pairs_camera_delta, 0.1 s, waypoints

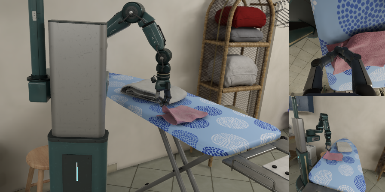R 83 40 1367, -1 95 32, 82 -17 55, 0, tips 0 -3 120, 10 1 121, -10 10 123. Camera 1385, 6 -96 -29

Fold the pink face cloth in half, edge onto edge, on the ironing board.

position x=+1 y=-5 z=-1 rotation rx=+0.0 ry=+0.0 rz=+0.1 grip=+1 thumb thumb_x=+0 thumb_y=+0 thumb_z=+1 index index_x=+0 index_y=+2 index_z=+1 middle middle_x=+0 middle_y=-5 middle_z=-2
